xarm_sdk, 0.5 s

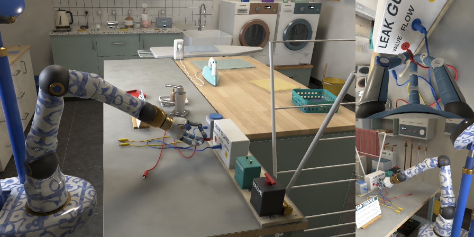R 647 54 62, 85 6 -53, -53 -3 -85, 7, tips 0 -20 148, 8 1 145, -7 1 145. Base. Camera 390 -1007 634, 14 90 -41, 99 -15 2
arm.set_servo_cartesian([646.7, 54.2, 61.7, -121.9, 0.2, -86.4])
arm.set_gripper_position(44)
arm.move_thumb(0.0, -20.2, 147.5)
arm.move_index(8.0, 0.8, 145.0)
arm.move_middle(-6.7, 0.8, 144.7)
base.move(0.0, 0.0, 0.0)

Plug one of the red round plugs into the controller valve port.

arm.set_servo_cartesian([654.1, 54.3, 52.8, -113.2, 0.7, -86.8])
arm.set_gripper_position(38)
arm.move_thumb(0.0, -17.1, 146.1)
arm.move_index(-7.9, -3.1, 136.0)
arm.move_middle(8.1, -3.9, 136.6)
base.move(0.1, 0.0, 0.0)
